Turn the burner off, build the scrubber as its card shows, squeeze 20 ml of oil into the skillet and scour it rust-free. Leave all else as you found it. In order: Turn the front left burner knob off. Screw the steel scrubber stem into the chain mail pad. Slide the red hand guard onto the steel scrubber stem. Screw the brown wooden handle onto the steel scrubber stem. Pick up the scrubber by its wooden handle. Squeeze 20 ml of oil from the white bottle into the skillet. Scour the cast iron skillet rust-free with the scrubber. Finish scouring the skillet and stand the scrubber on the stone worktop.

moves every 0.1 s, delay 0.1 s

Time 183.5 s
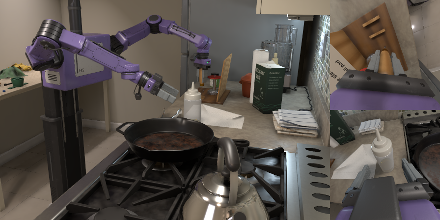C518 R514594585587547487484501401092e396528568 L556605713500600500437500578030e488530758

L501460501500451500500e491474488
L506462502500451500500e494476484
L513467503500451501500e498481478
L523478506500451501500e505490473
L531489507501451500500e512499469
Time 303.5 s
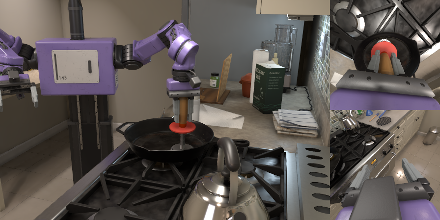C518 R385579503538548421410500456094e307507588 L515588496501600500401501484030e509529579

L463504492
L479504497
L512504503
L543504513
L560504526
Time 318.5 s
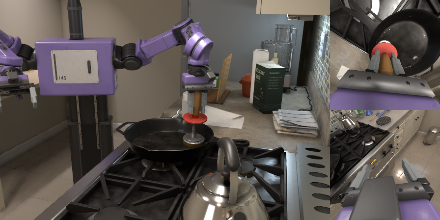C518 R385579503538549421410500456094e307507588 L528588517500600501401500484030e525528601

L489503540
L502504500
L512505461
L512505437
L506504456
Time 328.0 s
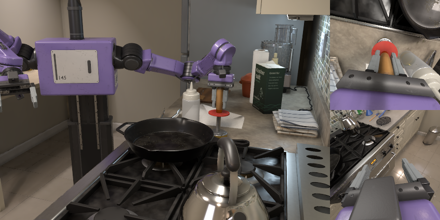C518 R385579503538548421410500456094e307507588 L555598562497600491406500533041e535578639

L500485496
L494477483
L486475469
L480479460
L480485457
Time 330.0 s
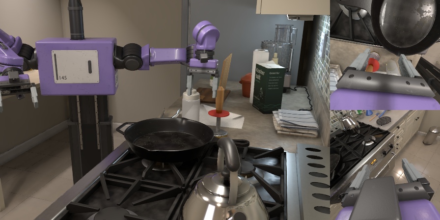C518 R385579503538549421410500456094e307507588 L533579541496599491406499533081e538555624

L450471498500500500505
L457475498
L466480498
L479488499
L490494499
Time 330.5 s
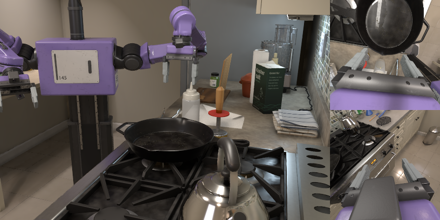C518 R385579503538549421410500456094e307507588 L514568540496600491406500533094e537545620

L497498500
hold
hold
hold
hold
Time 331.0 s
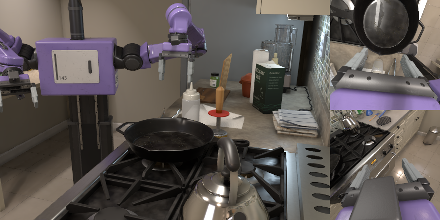C518 R385579503538549421410500456094e307507588 L511566540496599491406499533094e536544619

hold
hold
hold
hold
hold
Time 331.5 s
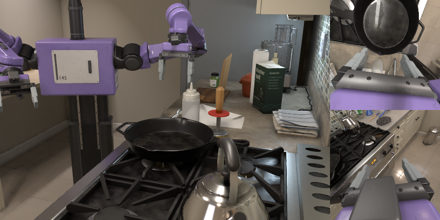C518 R385579503538549421410500456094e307507588 L511566540496599491406499533094e536544619

hold
hold
hold
hold
hold
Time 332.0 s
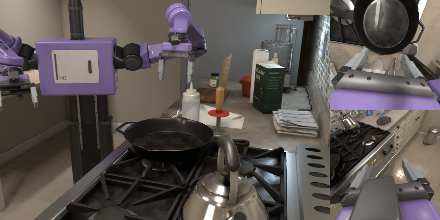C518 R385579503538549421410500456094e307507588 L511566540496599491406499533094e536544619

hold
hold
hold
hold
hold
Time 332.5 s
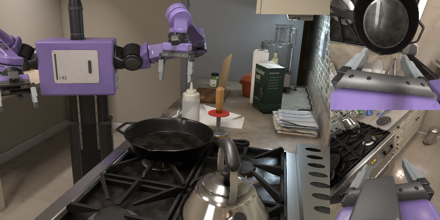C518 R385579503538549421410500456094e307507588 L511566540496599491406499533094e536544619

done
